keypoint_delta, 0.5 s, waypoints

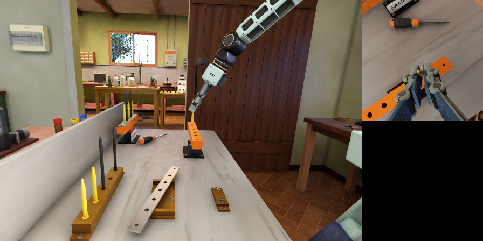R 56 122 795, -47 87 15, 32 1 95, 6. Base. Camera 293, 1 22 98, 100 -3 0

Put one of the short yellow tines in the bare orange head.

R500512498502500508498499497 B500500500
